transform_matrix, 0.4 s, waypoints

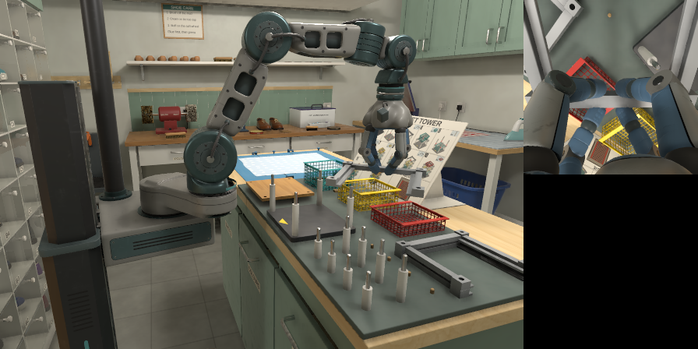R 529 -268 188, 1 2 -100, 13 99 2, 23, tips 0 -20 156, 20 0 156, 0 22 157, -22 0 157. Base. Camera -86 -868 391, 42 87 -26, 90 -43 -1
matrix: -0.992 0.126 0.009 0.529 0.126 0.992 0.017 -0.268 -0.007 0.018 -1.000 0.188; gripper: 0.023; thumb: 0.000 -0.020 0.156; index: 0.020 0.000 0.156; middle: 0.000 0.022 0.157; ring: -0.022 0.000 0.157
base: 0.000 0.000 0.000

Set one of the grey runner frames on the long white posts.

matrix: -0.837 0.548 0.000 0.503 0.548 0.837 0.004 -0.197 0.002 0.003 -1.000 0.190; gripper: 0.009; thumb: 0.000 0.004 0.142; index: -0.013 0.000 0.134; middle: 0.000 -0.013 0.133; ring: 0.013 0.000 0.134
